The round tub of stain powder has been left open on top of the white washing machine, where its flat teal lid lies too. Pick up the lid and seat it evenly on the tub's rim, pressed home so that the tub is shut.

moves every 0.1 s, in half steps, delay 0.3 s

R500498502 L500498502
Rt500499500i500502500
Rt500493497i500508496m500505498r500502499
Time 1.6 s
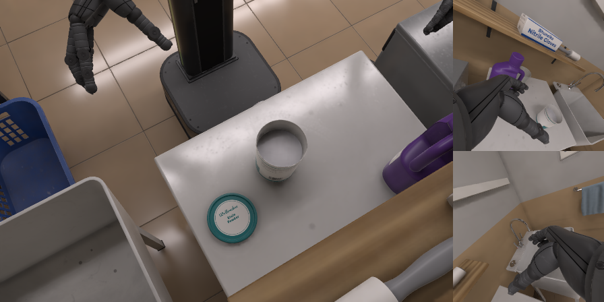C569 R473598315549547426415506448081t513490603i518589604m503590605r489590602l476588586e409563396 L584638372417539460449478583081t513510603i518411604m503411605r489410602l476412586e611656473

Rt499487493i500516491m500512493r500508496l499504497
Rt500483489i500521487m500514491r500512493l499509493
Rt499486489i500515489m500513490r500518487l498515486
Rt499491492i500510491m500510492r500513490l499513488
Ri500506494m500507494r500509492l499509491
Rt501498498i500505495
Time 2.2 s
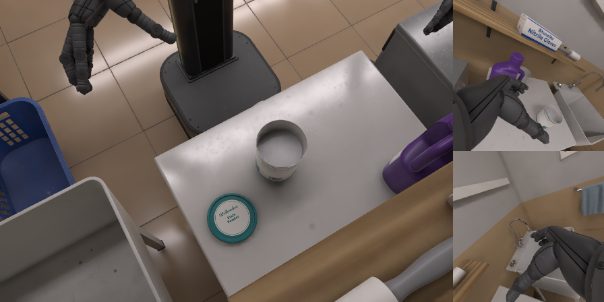C569 R473597315548547426415506448081t512475595i518604597m503602598r489599597l476592583e409563396 L584638372417539460449478583081t513510603i518411604m503411605r489410602l476412586e611656473

Ri500501498l499503496
R497500503500500498500l499503496
R493506503506502493500l499503496
R485518501512504484500e490510500
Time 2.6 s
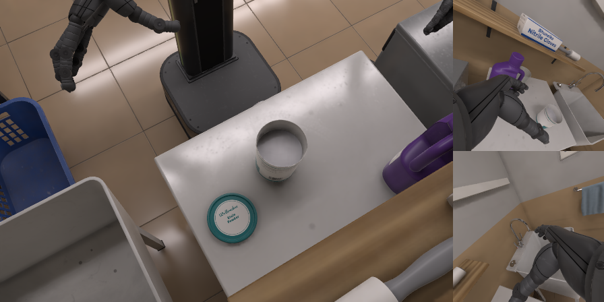C569 R473597315549547426415506448081t511469590i518611590m503610591r489610588l475602574e409563396 L584638372417539460449478583081t513510603i518411604m503411605r489410602l476412586e611656473

R478530497522506474500e482518500
R474542498532510460500e473528500
R474554498541512446500e464540496
R479562501547514431500e458550496
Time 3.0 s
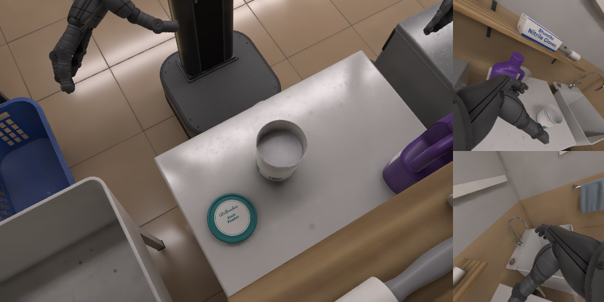C569 R472599315550547427415511449081t513469589i518610590m503610591r489611587l475603572e408564396 L584638372417539460449478583081t513510603i518411604m503411605r489410602l476412586e611656473

R489566504554516418500e454560493
R501562504560518403500e455570491
R516552504565520390500e456582488
R529538499567522378500e459592484
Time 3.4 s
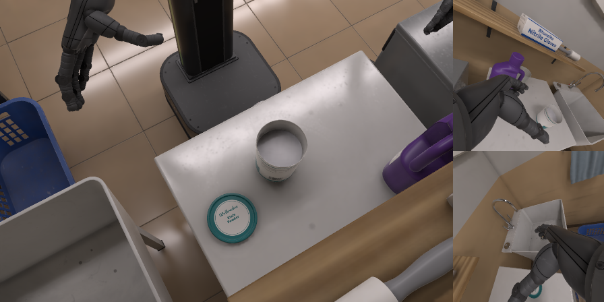C569 R468610315562544436424554464081t513469589i518610590m503610591r489611587l475604571e399573396 L584638372417539460449478583081t513510603i518411604m503411605r489410602l476412586e611656473

R538520488570526368500e466602478
R539504472573532361500e476610472
R537494455576538358500e488620462
R529494437583542357500
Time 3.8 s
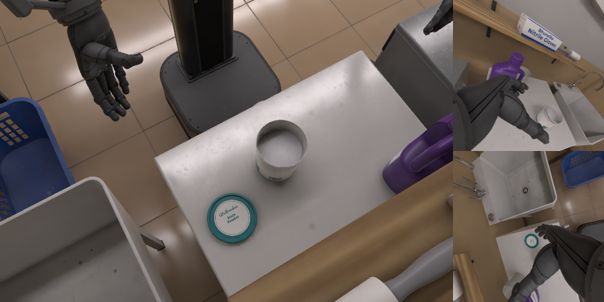C569 R471618315576523440469595497081t513469589i518610590m503610591r489611587l475604571e393585395 L584638372417539460449478583081t513510603i518411604m503411605r489410602l476412586e611656473

R525504420590546363500
R522524407596548370500
R527552402604548380500e547606441
R541582405609546392500e562598438
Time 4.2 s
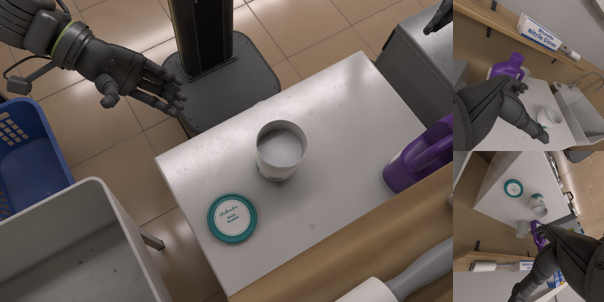C569 R478616305561487422565565540081t513469589i518610590m503610591r489611587l474604571e391610387 L584638371417539460449478583081t513510603i518411604m503411605r489410602l476412586e611656473

R560608418616542408500e572580437
R582630439618536425500
R600642466619530439500e590560441
R610646493615524455500e593550446
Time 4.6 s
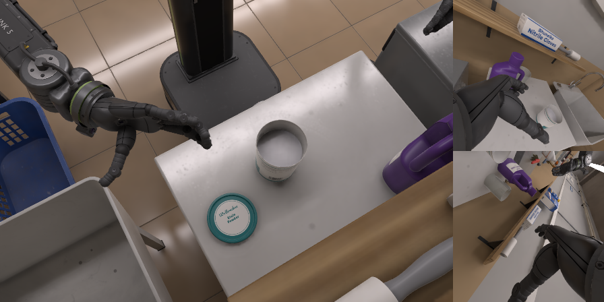C569 R482628286532511406593476529081t513469589i518610590m503610591r489611587l474605571e400627376 L584638371417539460449478583081t513510603i518411604m503411605r489410602l476412586e611656473

R609650515609518472500 L499500504
R594652530601516489500
R568652536589514504500
R534650539580514519500
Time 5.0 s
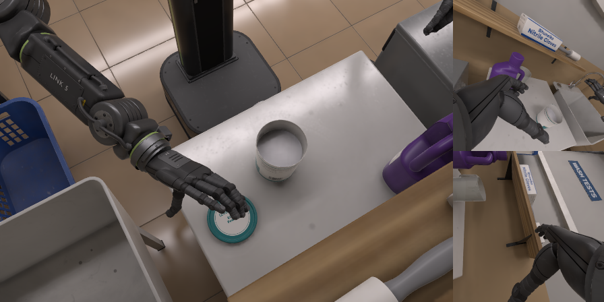C569 R500655280530564429577440479081t513469589i518610590m503610591r489611587l474605571e416636366 L584638371417539460449478583081t513510603i518411604m503411605r489410602l476412586e611656474

R501644539568510526500
R475632537556508532500
R461612534546506531500
R461584528535504527500e529506492
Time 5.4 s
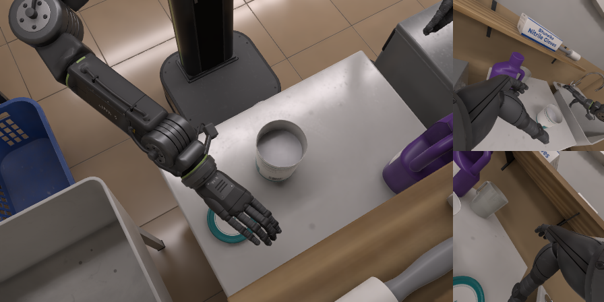C569 R511684287523593471575464444081t513469589i518610590m503610591r489611587l474605571e428639361 L584638372417539460449478583081t513510603i518411604m503411605r489410602l476412586e611656474

R469554519523502518500
R481528510512500509500
hold
R497500503
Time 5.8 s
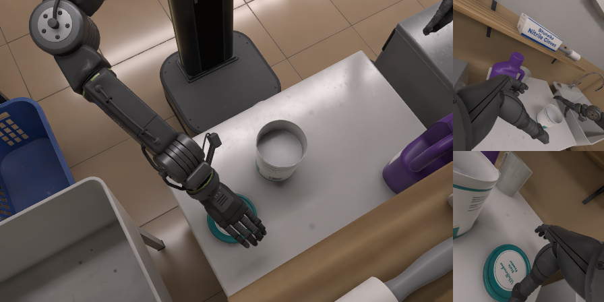C569 R504704293506600497576494436081t513469589i518610590m503610591r489611587l474605571e433641360 L584638372417539460449478583081t513510603i518411604m503411605r489410602l476412586e611656474

hold
hold
hold
hold
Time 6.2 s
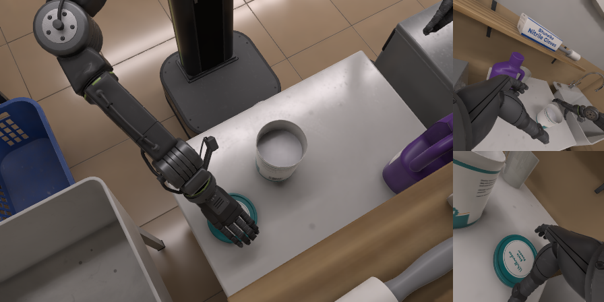C569 R503706294504600501576498435081t513469589i518610590m503610591r489611587l474605571e433641360 L584638372417539460449478583081t513510603i518411604m503411605r489410602l476412586e611656474

hold
R499496504
hold
hold
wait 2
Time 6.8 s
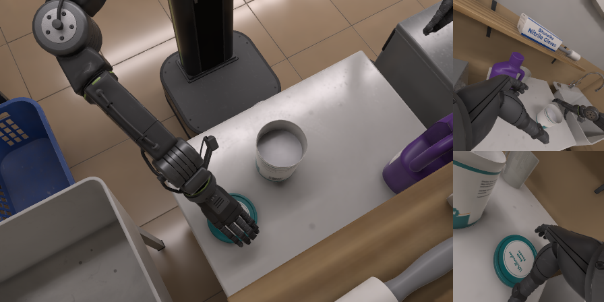C569 R503706294504600501576498435081t513469589i518610590m503610591r489611587l474605571e433641360 L584638372417539460449478583081t513510603i518411604m503411605r489410602l476412586e611656474

R501502502
R501506502
R503508503
R503508503
R503510503500500502500
R503510505
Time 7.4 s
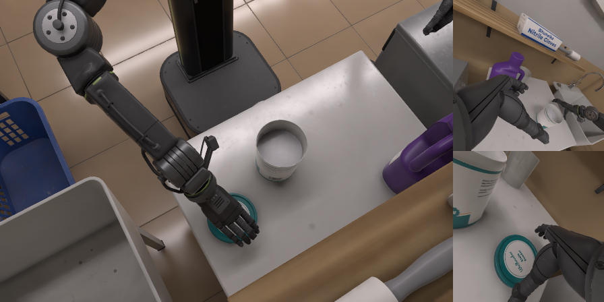C569 R503707294504600501576498435081t513469589i518610590m503610591r489611587l474605571e433641360 L584638372417539460449478583081t513510603i518411604m503411605r489410602l476412586e611656474

R503510505
R501510502
R501510502
R501510502
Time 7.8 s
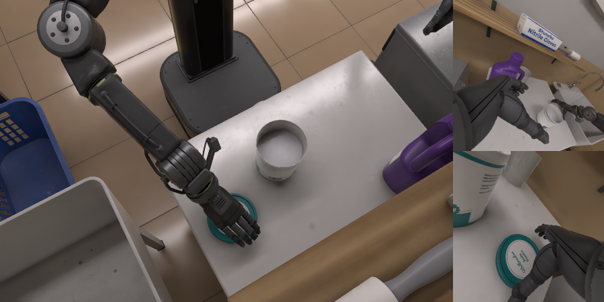C569 R504709295503600501576498435081t513469589i518610590m503610591r489611587l474605571e434642360 L584638372417539460449478583081t513510603i518411604m503411605r489410602l476412586e611656474

R501510502
R501510502
R500510502
R500510502
